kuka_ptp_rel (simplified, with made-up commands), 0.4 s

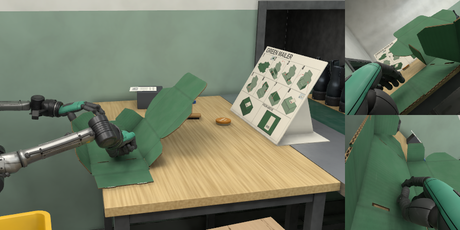R joints 7 21 -6 103 64 -63 -66, 478 -134 742, 27 22 -94, 38 87 31, 0, tips 33 78 95, 29 110 121, 6 40 64, -10 38 59, -22 38 55. L joints -19 14 6 111 95 -25 -82, 457 198 755, 63 -30 -72, -65 30 -70, 67, tips 15 -6 124, 21 -88 125, 4 -89 125, -12 -89 122, -28 -91 109. Torso joints 227. Base. Camera 231 -1189 1211, 34 89 -29, 93 -36 0

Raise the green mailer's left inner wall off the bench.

L: PTP_REL {A1 3.37, A2 6.00, A3 1.43, A4 1.94, A5 1.81, A6 -6.66, A7 5.53}
L: GRIP(67.9)
